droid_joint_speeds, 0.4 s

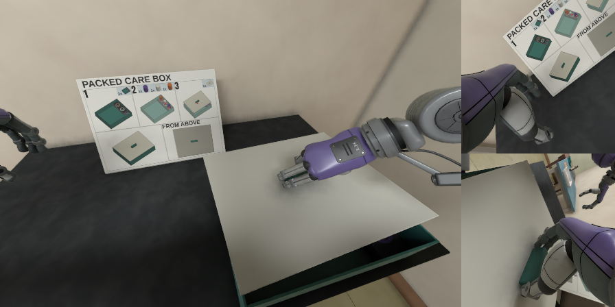R joints 103 75 -66 127 110 -56 -71, 432 -158 156, 46 15 -88, -30 95 0, 68, tips 17 4 124, 24 87 126, 7 87 126, -10 44 55. L joints 150 98 -96 126 78 -80 36, 419 398 218, 0 0 -100, -99 -15 0, 60, tips 15 -9 124, 21 -84 126, 4 -84 126, -12 -85 121. Torso joints 356. Base. Head 0 42. Camera 190 0 442, 74 0 -67, 0 -100 0

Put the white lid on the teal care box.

[0.00, 0.00, 0.00, 0.00, 0.00, 0.00, 0.00, 0.44, -0.004, 0.000, 0.000, 0.000, 0.000, 0.000, 0.000, 0.000, 0.000, 0.000, 0.000, 0.000, 0.00, 0.00, 0.00, 0.00, 0.00, 0.00, 0.00, 0.37, 0.000, 0.000, 0.000, 0.000, 0.000, 0.000, 0.000, 0.000, 0.000, 0.000, 0.000, 0.000, 0.000, -0.035, 0.020, -0.148, 0.00, 0.00]
